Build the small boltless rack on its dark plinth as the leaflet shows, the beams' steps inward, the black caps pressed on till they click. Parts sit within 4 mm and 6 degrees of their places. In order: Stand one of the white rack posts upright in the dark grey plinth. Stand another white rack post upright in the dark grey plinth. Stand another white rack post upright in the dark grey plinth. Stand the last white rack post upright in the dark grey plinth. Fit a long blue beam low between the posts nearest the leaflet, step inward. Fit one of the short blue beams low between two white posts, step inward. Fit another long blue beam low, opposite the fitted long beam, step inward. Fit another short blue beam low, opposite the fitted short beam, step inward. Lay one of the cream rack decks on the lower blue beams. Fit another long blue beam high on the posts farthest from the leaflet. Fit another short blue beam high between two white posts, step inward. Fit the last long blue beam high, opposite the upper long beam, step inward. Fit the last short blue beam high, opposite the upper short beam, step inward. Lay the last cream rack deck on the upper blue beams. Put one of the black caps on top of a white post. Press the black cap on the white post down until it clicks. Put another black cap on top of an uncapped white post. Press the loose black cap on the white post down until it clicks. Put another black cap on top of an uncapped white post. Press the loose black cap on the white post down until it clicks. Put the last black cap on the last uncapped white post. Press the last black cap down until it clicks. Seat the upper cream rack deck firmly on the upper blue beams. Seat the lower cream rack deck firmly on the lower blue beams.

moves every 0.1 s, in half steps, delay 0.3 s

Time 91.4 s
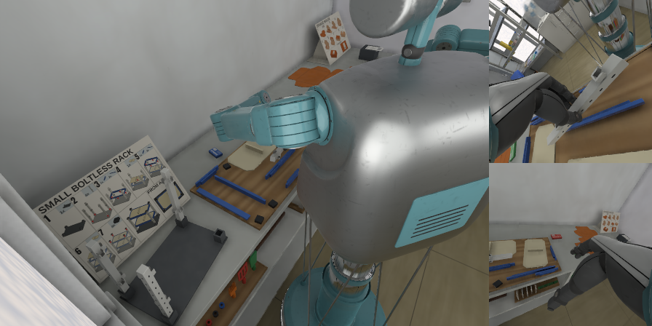C540 R625617495460592497488498599096t515488623i521606624m504606625e706574429 L528673481497600509405494529016t514472626i522441626m504440625e479606425

L463452462482464498500
L472468461483468497500
L479484463485470493500
L485500472487476492500
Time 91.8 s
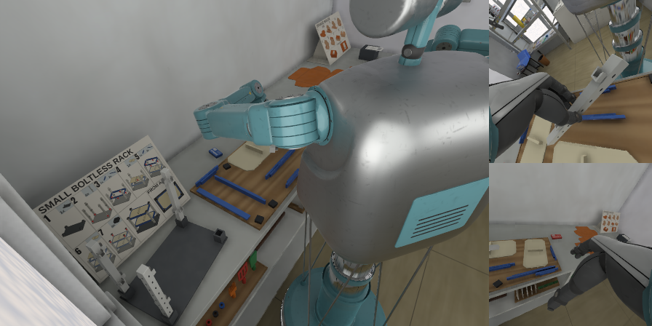C540 R625617495460592497488498599096t515488623i521606624m504606625e706574429 L520661475494600495400494505016t514472626i522441626m504440625e467601418

L488508484490482493500
L496508491495490496500
L498504497499496498500
hold
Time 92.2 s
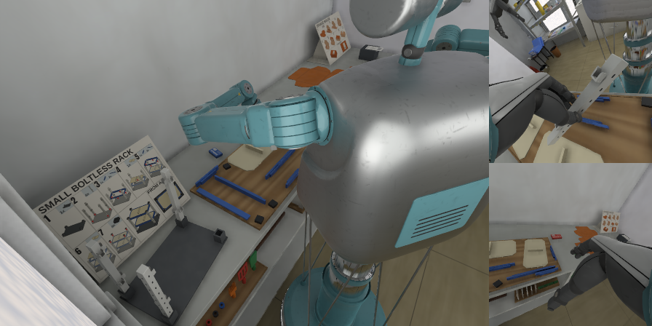C540 R625617495460592497488498599096t515488623i521606624m504606625e706574429 L516658468500599485401498486016t514472626i522441626m504440625e462601411

hold
B500499503
B502496513
B504492528
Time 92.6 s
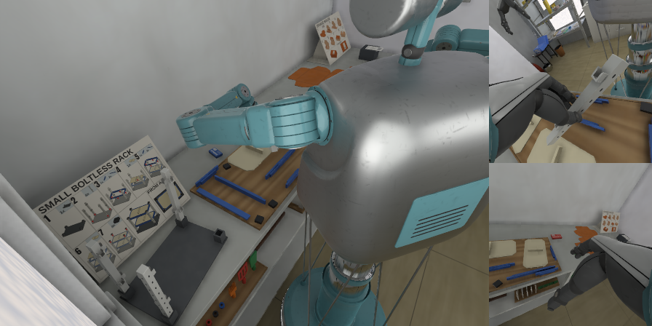C540 R625617495460592497488498599096t515488623i521606624m504606625e706574429 L515659467502599483402499482016t514472626i522441626m504440625e461601410

B506488542
B507484553
B509481562
B510479569
